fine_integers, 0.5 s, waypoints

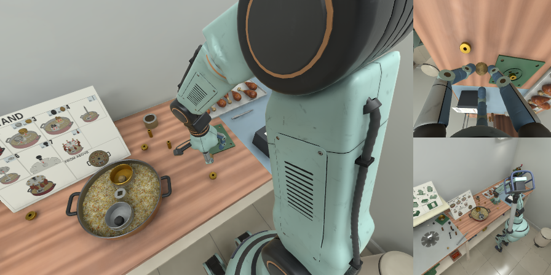R 342 -36 86, -6 -22 -97, 87 -49 6, 41, tips 0 -22 149, 13 13 156, -39 22 147. Base. Head -32 52. Camera 37 170 650, 52 -33 -79, -53 -85 0
34232,-3583,8585,25674,14881,-2425,4131,0,-2241,14942,1311,1328,15557,-3898,2228,14680,0,0,0,-5578,9065

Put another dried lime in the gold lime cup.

44240,12238,11800,24402,16813,-2181,4016,0,-2149,14918,1264,1193,15508,-3944,2251,14684,-2,11,0,-5571,9064
